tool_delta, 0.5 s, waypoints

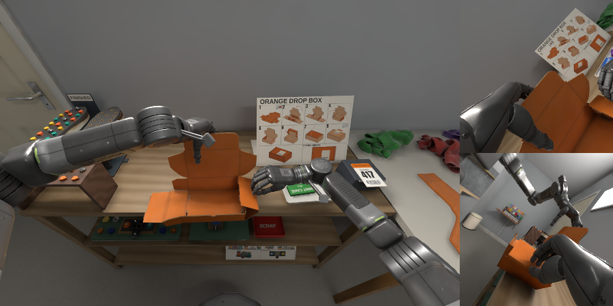R 97 529 359, -68 73 -6, -73 -68 -6, 7, tips 15 36 125, 21 58 125, 4 57 126, -12 58 121, -27 60 109. L -77 378 432, 9 97 22, -37 24 -90, 96, tips 15 12 123, 21 -106 124, 4 -107 126, -13 -107 122, -27 -102 104. Base. Head 0 42. Camera 1409, 0 69 73, 100 0 0

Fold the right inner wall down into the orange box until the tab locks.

R500500500500500500499t500500500i500500500m500499499r500500500l500500500 L518532484500500500500t500500500i500500500m500501500r500500500l500498498 B500500500
